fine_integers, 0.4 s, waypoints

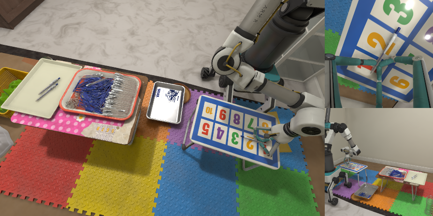R 466 -42 -21, 0 0 -100, -96 29 0, 5, tips 0 -14 167, 5 4 167, -5 4 167. Base. Camera 676 -580 709, -46 3 -89, -4 100 6
46574,-4230,-2055,-18747,25171,-2,460,0,-1391,16699,485,366,16668,-479,380,16704,0,0,0

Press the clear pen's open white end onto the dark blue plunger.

46589,-4269,-2173,-18760,25182,10,0,0,-1030,16549,50,75,16486,-69,-16,16491,4,-1,-1
